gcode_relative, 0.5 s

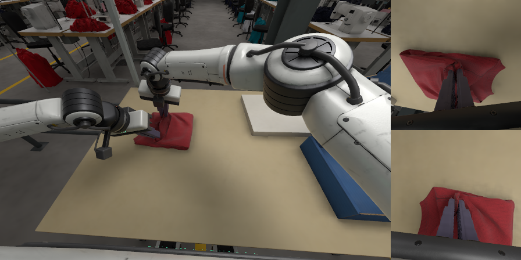R 583 159 866, 34 15 -93, -1 -99 -17, 8. L 466 170 861, 45 -25 -86, 0 96 -28, 6. Base. Head 3 49. Camera 148 4 1259, 66 3 -75, 5 -100 0

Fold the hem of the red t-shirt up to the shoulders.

T1 G91 G1 X-0.1 Y1.4 Z1.8 A0.0 B0.1 C0.0 S44.2
T2 G91 G1 X-0.6 Y1.1 Z-3.0 A5.1 B-0.1 C-0.1 S43.7
